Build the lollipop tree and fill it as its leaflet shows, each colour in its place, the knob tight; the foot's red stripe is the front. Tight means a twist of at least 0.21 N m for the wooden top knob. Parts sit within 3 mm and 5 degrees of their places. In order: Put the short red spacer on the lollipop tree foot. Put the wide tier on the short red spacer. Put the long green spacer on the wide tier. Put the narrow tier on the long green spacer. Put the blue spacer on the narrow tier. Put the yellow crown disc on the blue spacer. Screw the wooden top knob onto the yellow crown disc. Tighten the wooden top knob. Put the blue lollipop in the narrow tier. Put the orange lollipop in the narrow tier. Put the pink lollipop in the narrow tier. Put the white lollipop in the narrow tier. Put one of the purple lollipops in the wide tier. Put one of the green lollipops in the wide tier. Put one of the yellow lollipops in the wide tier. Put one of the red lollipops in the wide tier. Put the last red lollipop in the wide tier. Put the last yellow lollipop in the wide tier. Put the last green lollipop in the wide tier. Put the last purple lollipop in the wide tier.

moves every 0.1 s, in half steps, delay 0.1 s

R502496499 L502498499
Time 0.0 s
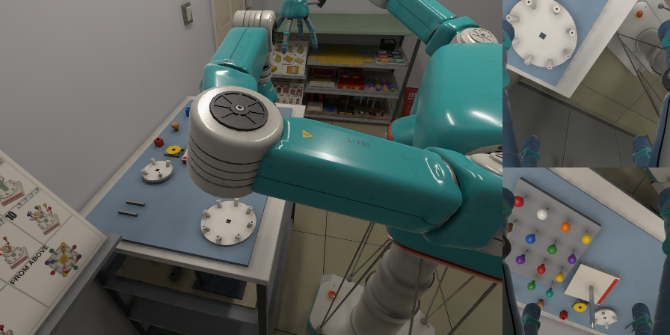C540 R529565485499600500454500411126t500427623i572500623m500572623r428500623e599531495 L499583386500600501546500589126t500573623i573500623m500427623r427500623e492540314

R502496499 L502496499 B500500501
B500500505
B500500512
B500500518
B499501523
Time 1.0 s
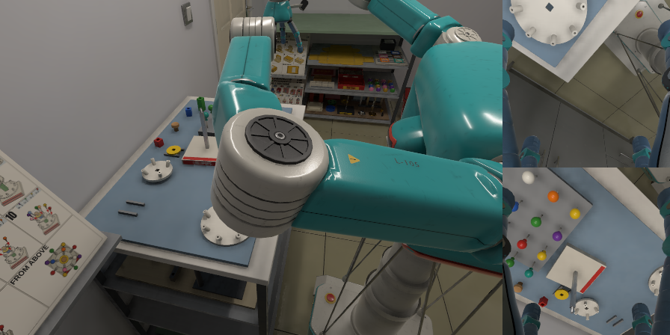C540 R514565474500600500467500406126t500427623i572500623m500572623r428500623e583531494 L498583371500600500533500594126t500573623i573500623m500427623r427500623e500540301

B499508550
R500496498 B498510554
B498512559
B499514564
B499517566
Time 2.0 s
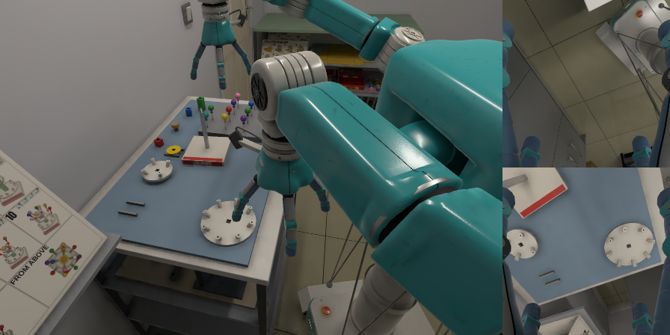C540 R474565420500600499517500401126t500427623i572500623m500572623r428500623e523531470 L510583323500600500483500599126t500573623i573500623m500427623r427500623e548540261

B504531584
L499498496 B504534576
B504537568
B503540569
B503544565
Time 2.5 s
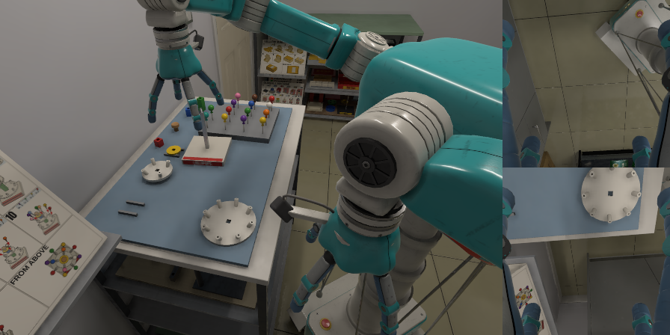C540 R463565377500600499547499412126t500427623i572500623m500572623r428500623e496531444 L528583296500600500453500588126t500573623i573500623m500427623r427500623e579540250

B503546566
B503549565
R502496501 B503552561
B502555559
B501558557
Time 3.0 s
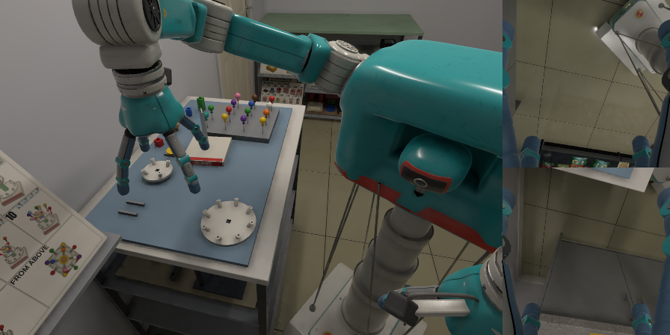C540 R464565332500600500572500431126t500427623i572500623m500572623r428500623e474531406 L551583276500600500427500569126t500573623i573500623m500427623r427500623e615540249

B501561554
B501564552
B501566550
B500569548
B499572544
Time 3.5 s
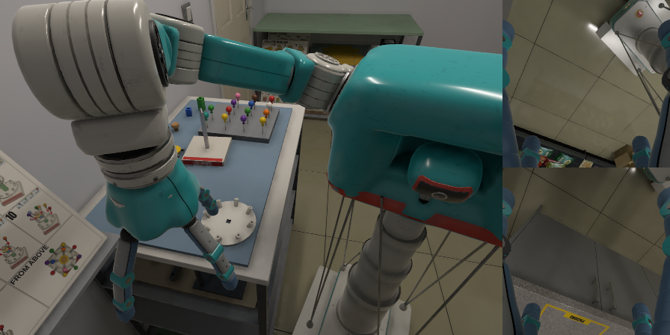C540 R476565293500600500589500454126t500427623i572500623m500572623r428500623e466531367 L576583264499600500411500546126t500573623i573500623m500427623r427500623e645540256

B499574540
B499577536
B499579533
B499581528
R500496502 B498583523
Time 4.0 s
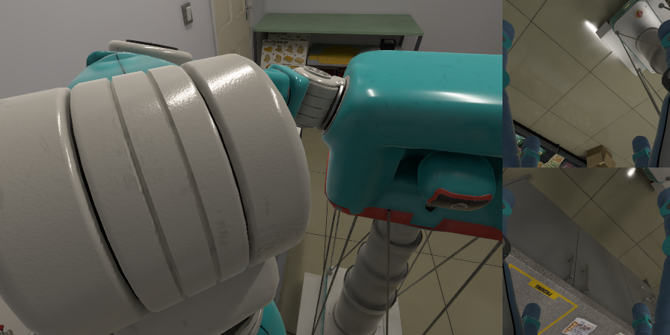C540 R493565266500600500597500475126t500427623i572500623m500572623r428500623e467531334 L597583259499600500403499524126t500573623i573500623m500427623r427500623e667540267

B497585519
B497587515
B498588516
B497587538
B498587548
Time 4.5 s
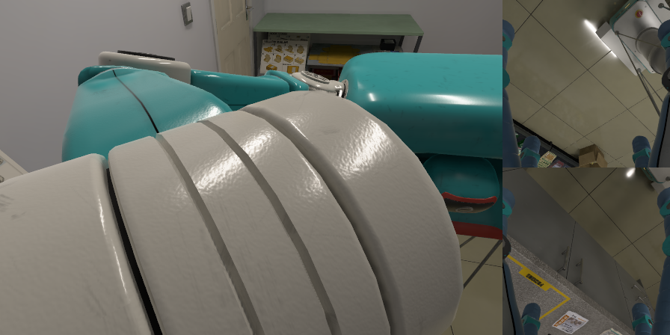C540 R497565261501600500598499480126t500427623i572500623m500572623r428500623e468531325 L601583260500600500402500520126t500573623i573500623m500427623r427500623e672540271

L506500497 B501587544
R502500498 B504589529
B508590495
R492496504 B502591478
R492494510 L494492508 B487592477
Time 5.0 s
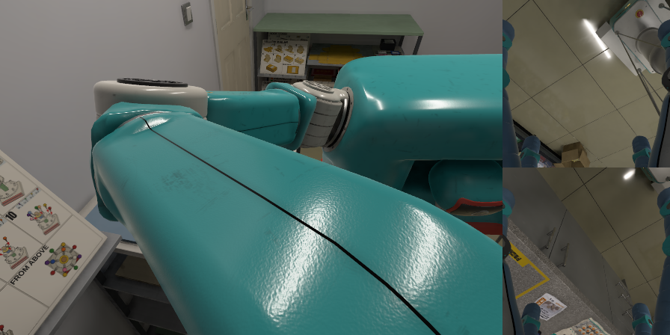C540 R511565249500600500600500491126t500427623i572500623m500572623r428500623e475531307 L614584259499600500400499508126t500573623i573500623m500427623r427500623e684540283

B466587514
R512488521 L510490519 B456583529
B452582527
R497502492 B451581527
B454580527
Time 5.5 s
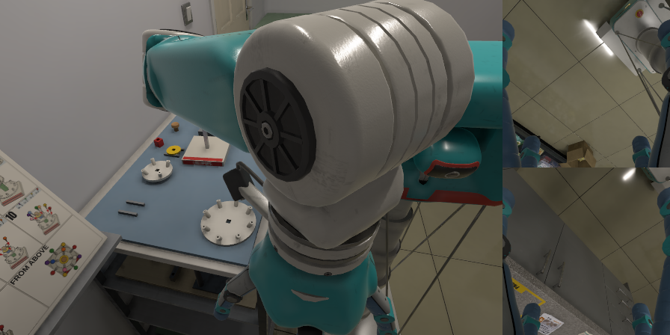C540 R508564280500600499599500485126t500427623i572500623m500572623r428500623e474531339 L611583284499600499401499515126t500573623i573500623m500427623r427500623e681539296

B463580527
B475579527
B490579527
B500579522
B504579508
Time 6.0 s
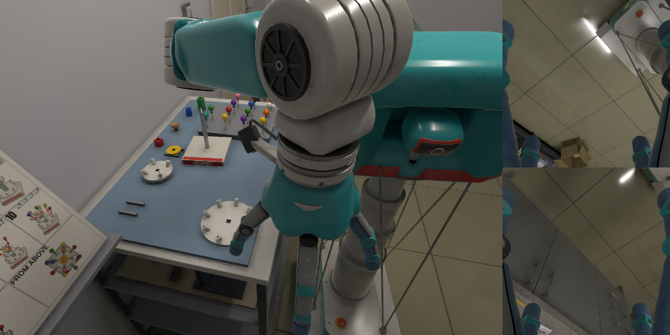C540 R511565293501600499599499487126t500427623i572500623m500572623r428500623e477531356 L615583299500600499401500513126t500573623i573500623m500427623r427500623e684540315

R502496502 B505580477
L496494508 B505581445
R483494512 B500577456
L499494506 B499573471
B500572460
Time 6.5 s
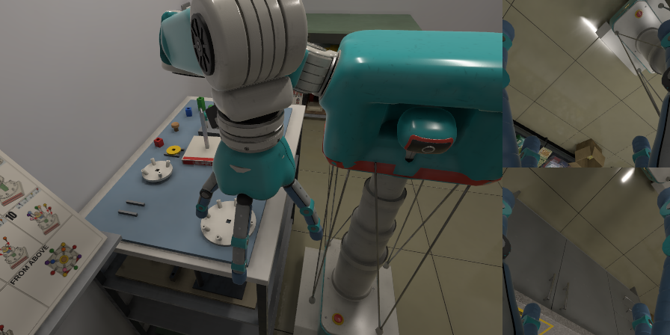C540 R497565310501600499596499472126t500427623i572500623m500572623r428500623e474531372 L601583300500600500404500527126t500573623i573500623m500427623r427500623e674540307

B501571450
B500569446
R500496504 B497565448
B495562448
B493560448
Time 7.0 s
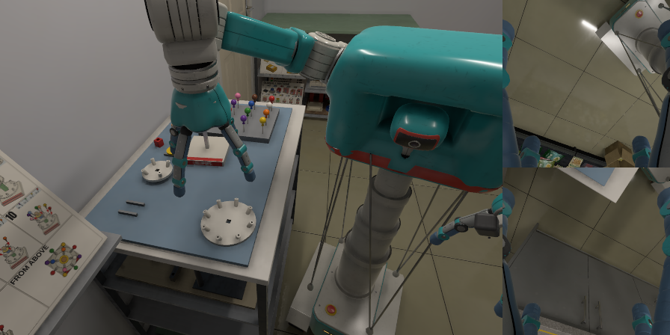C540 R479565341500600499586500448126t500427623i572500623m500572623r428500623e472531407 L576583304499600500414500551126t500573623i573500623m500427623r427500623e649540293

B492557450
R501496504 B492553461
B492550470
L500498497 B493548478
B494546487
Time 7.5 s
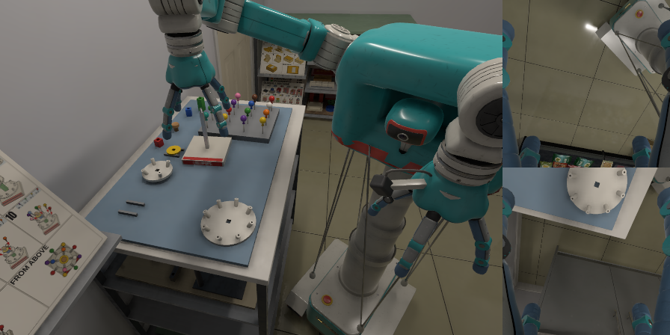C540 R470565375500600499570500429126t500427623i572500623m500572623r428500623e481531444 L556583316500600500429500571126t500573623i573500623m500427623r427500623e621540287

R501498499 B496545494
B497544502
hold
hold
hold
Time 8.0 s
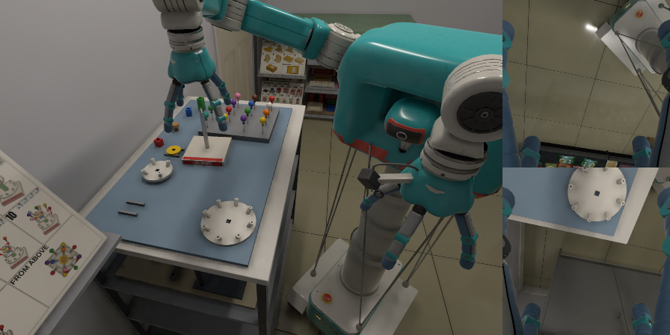C540 R470565377500600499570500428126t500427623i572500623m500572623r428500623e482531446 L555583317500600500430500571126t500573623i573500623m500427623r427500623e621540287

hold
hold
hold
R500498500
hold
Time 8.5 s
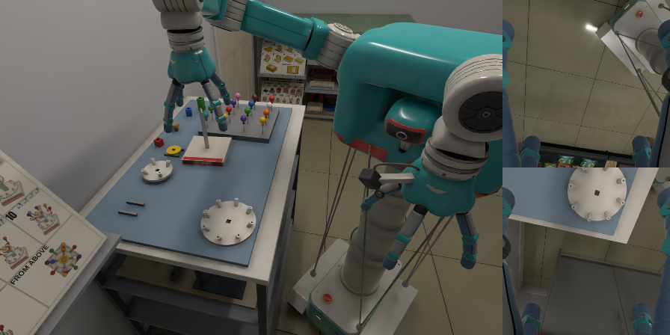C540 R470565376500600499570500428126t500427623i572500623m500572623r428500623e482531446 L555583317500600500430500571126t500573623i573500623m500427623r427500623e621540287

hold
B500500500
E488498
E463495
R503498500 L504498501 E430491
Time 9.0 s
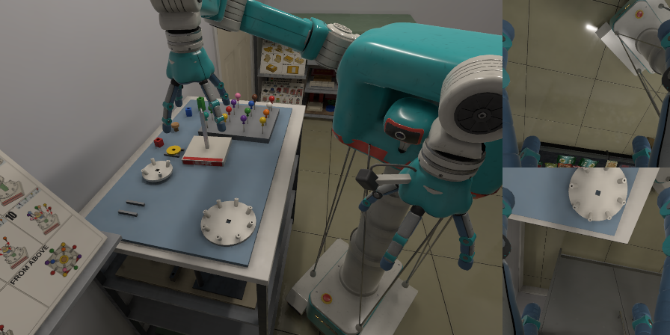C540 R470565376500600500570500428126t500427623i572500623m500572623r428500623e482531446 L554584316500600500430500571126t500573623i573500623m500427623r427500623e620540287

E398486
E374483
R499498502 L497498501 E361481
E361481
E374483
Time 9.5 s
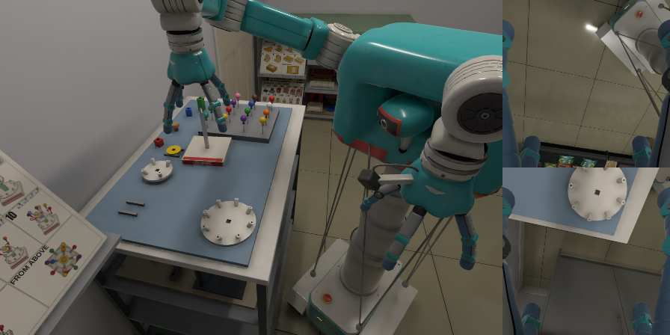C540 R470565376500600500570500428126t500427623i572500623m500572623r428500623e482531446 L555584316500600500430500571126t500573623i573500623m500427623r427500623e621540287

E399486
E433491
hold
hold
hold
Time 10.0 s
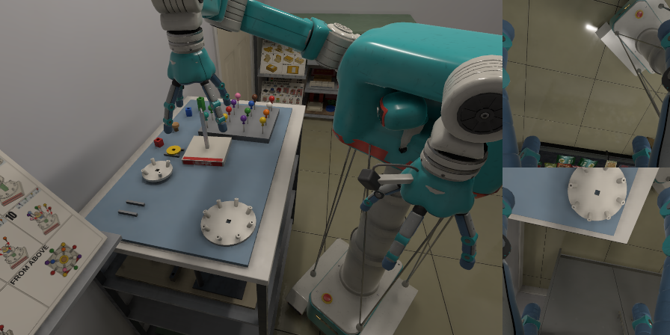C540 R470565376500600500570500428126t500427623i572500623m500572623r428500623e482531446 L555584317500600500430500571126t500573623i573500623m500427623r427500623e621540287

hold
hold
hold
R501498504500498500500t500501500i499500500m500499500r501500500
R497502511502492499500t500509500i491500500m500491500r509500500 L502496501
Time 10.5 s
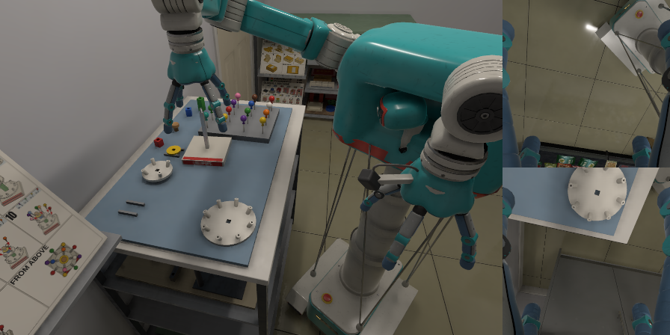C540 R470565376500600500570500428126t500427623i572500623m500572623r428500623e482531446 L555584317500600500430500571126t500573623i573500623m500427623r427500623e621540287

R489508520504484499500t500512500i488500500m500488500r512500500
R483516529504474499500t500511500i489500500m500489500r511500500
R479522537506468498500t500508499i490500499m500490499r510500499
R478524541506466500500t500506500i489500500m500489500r511500500
R478526541506464500500t500505500i489500500m500489500r511500500
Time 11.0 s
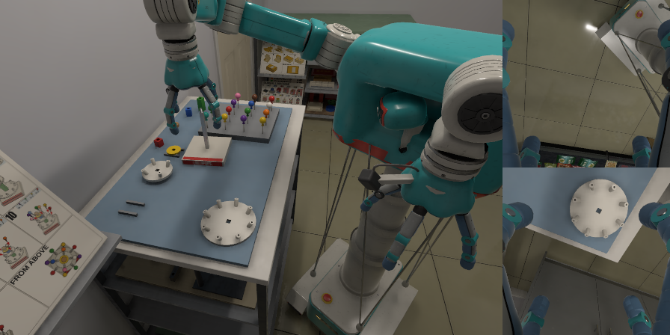C540 R466570383501600504584502445101t500442623i557500623m500557623r443500623e481533450 L555584317500600500430500571126t500573623i573500623m500427623r427500623e621540287

R477524539508464498500t500505500i488500500m500488500r512500500
R476524540508464498500t500507500i489500500m500489500r511500500
R475526540506464500500t500508500i489500500m500488500r512500500
R478526541506464500500t500509500i494500500m500494500r506500500
R478524541508466498500t500508500i495500500m500495500r505500500
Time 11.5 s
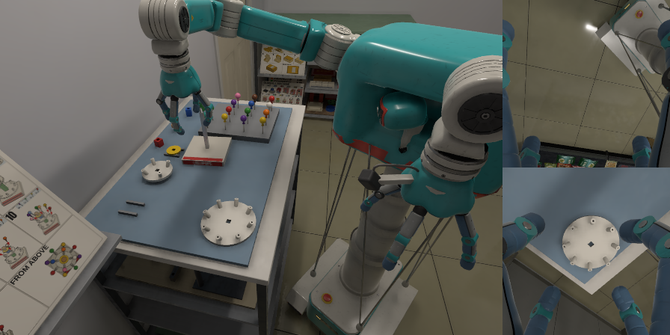C540 R459578394499599510597504477075t500452623i541500623m500540623r460500623e479537457 L555584316500600500430500571126t500573623i573500623m500427623r427500623e621540287

R477524539508464498500t500509500i495500500m500496500r504500500
R478524541506464498500t500503500i493500499m500492499r508500499
R478524541506464500500t500514497i476500493m500476493r524500493
R476526542508464500500t500503500i498500500m500498500r502500500
R475526540508464498500t500502500i505500501m500506501r494500501
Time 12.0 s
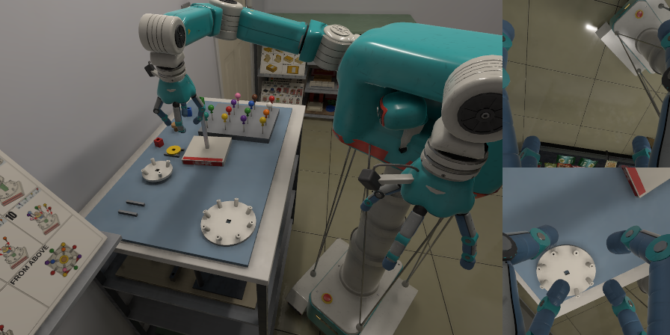C540 R452586405495599516599503512045t500466622i525500621m500525621r475500621e478541465 L555584317500600500430500571126t500573623i573500623m500427623r427500623e621540287

R477526539506466498500
R478524541506466500500m500506501
R478524543506464500500
R478524541506464498500
R477524539508464498500
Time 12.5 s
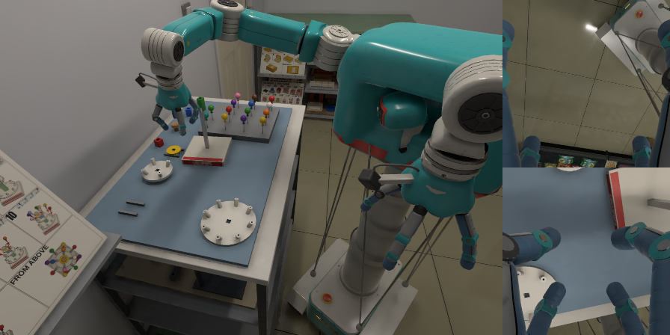C540 R445595418490597520588499547056t500465623i534500623m500535623r465500623e479544474 L555584317500600500430500571126t500573623i573500623m500427623r427500623e621540287

R477524539508464498500
R478526541506464500500
R476526542506464500500
R476524542506464498500
R478524541508464498500
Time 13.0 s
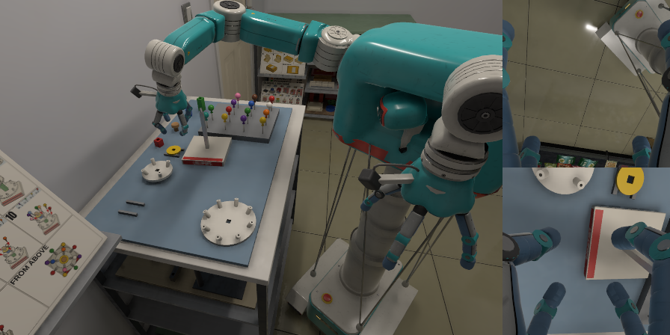C540 R438603429483596522567494574057t500465623i535500623m500535623r465500623e481546481 L555584317500600500430500571126t500573623i573500623m500427623r427500623e621540287

R478524541508464500500
R477526539506466500500
R478524541506466498500
R478524541506464498500
R476524542506464498500
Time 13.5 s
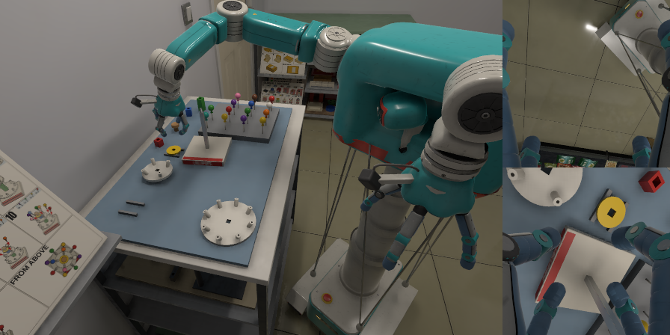C540 R432610439477595522541489590057t500465623i535500623m500535623r465500623e483547486 L555584317500600500430500571126t500573623i573500623m500427623r427500623e621540287

R477524539506464500500
R479522537506464500500
R480522534508464498500
R481520536508464498500
R481522536506464498500
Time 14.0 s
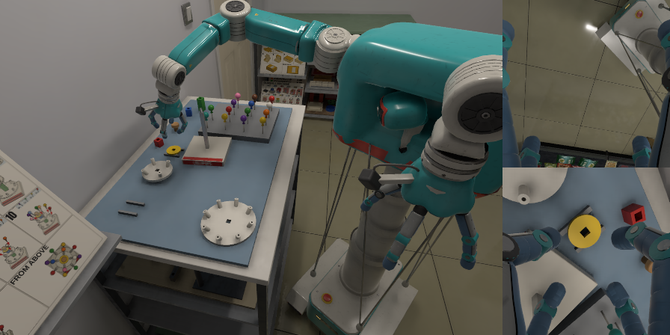C540 R425617449471594520508482598057t500465623i535500623m500535623r465500623e485548492 L555584317500600500430500571126t500573623i573500623m500427623r427500623e621540287

R477526544506464500500
R472530551506466500500
R472530549506466498500e507498511
R477524539506468498500
R484514527504474501500
